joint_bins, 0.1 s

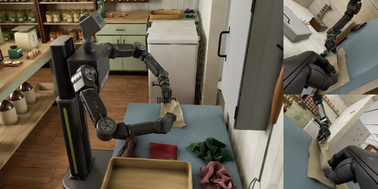R joints 39 46 -49 84 123 -54 -78, 523 -138 778, 10 50 -86, 16 84 51, 0, tips 14 37 103, 20 48 106, 5 46 104, -8 36 47, -18 35 43. L joints 73 54 -103 96 -14 28 77, 490 104 778, 11 -50 -86, -20 84 -51, 0, tips 14 -36 103, 20 -47 105, 5 -45 104, -9 -36 47, -18 -35 42. Torso joints 617. Base. Camera 561 -1469 1675, -13 87 -47, 99 13 -3

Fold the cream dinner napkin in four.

128 128 128 129 128 129 128 0 128 128 128 128 128 128 128 128 128 128 128 128 128 128 128 128 128 128 128 128 128 128 0 128 128 128 128 128 128 128 128 128 128 128 128 128 128 128 128 128 128 128
